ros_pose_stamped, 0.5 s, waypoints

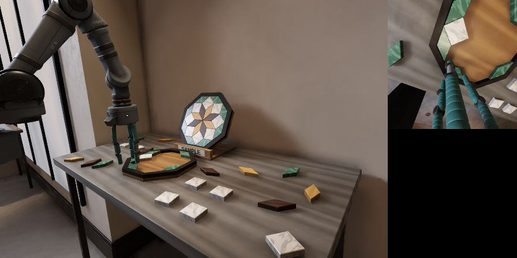R 457 -116 56, 1 0 -100, 96 -28 1, 56. Base. Camera 76 -834 317, 70 68 -21, 69 -72 -6
pose: {position: {x: 0.4574, y: -0.1156, z: 0.0559}, orientation: {x: 0.800, y: 0.599, z: 0.005, w: 0.002}}
gripper: {position: 0.0564}
base: {forward: 0.0000, left: 0.0000, turn_left: 0.000}

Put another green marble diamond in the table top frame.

pose: {position: {x: 0.4201, y: 0.0452, z: 0.0567}, orientation: {x: 0.870, y: 0.493, z: 0.000, w: 0.000}}
gripper: {position: 0.0565}
